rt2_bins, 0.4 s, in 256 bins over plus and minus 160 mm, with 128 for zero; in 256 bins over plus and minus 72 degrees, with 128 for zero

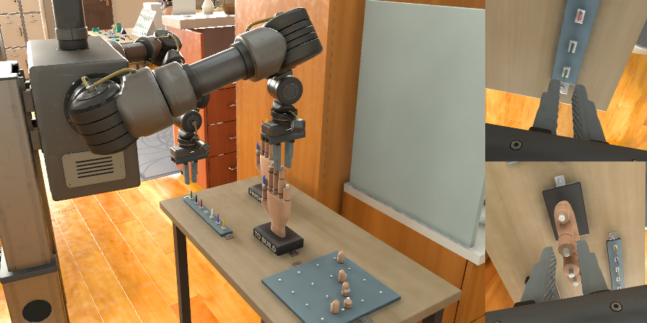R 533 -56 248, 0 0 -100, -99 -13 0, 24. L 377 290 86, 0 0 -100, -99 -13 0, 15. Base. Camera -26 -1089 749, 36 85 -39, 92 -40 -1

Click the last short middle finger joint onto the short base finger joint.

0 130 84 133 128 128 128 199 128 128 128 128 128 128 220 128 128 128
